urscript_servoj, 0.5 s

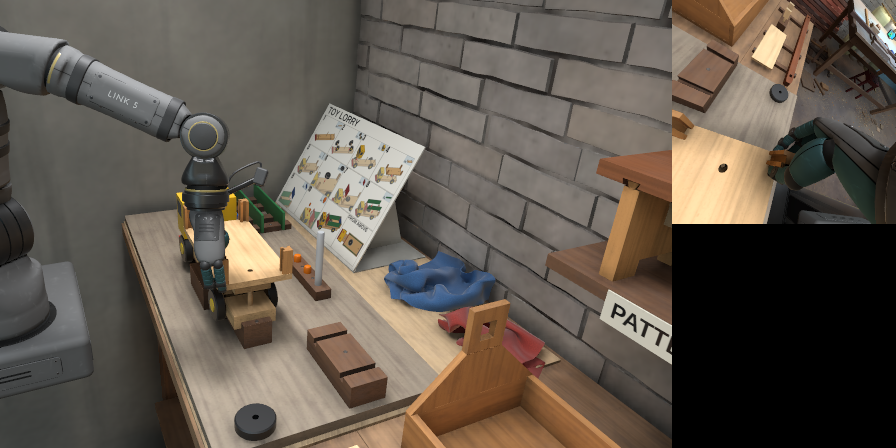R joints 54 1 26 112 -17 67 94, 359 -193 146, 17 33 -93, -40 -84 -37, 7, tips 13 28 104, 21 54 105, 5 42 104. Torso joints 472. Camera 147 -914 576, 45 79 -41, 88 -47 6
servoj([0.9442, 0.0188, 0.4505, 1.9505, -0.2937, 1.1663, 1.6421])
rq_move(234)
set_thumb([0.013, 0.028, 0.104])
set_index([0.021, 0.054, 0.105])
set_middle([0.005, 0.042, 0.104])
set_torso([0.472])

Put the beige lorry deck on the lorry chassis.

servoj([0.9431, 0.0336, 0.4453, 1.9809, -0.2974, 1.1224, 1.6512])
rq_move(255)
set_thumb([0.014, 0.036, 0.102])
set_index([0.018, 0.041, 0.101])
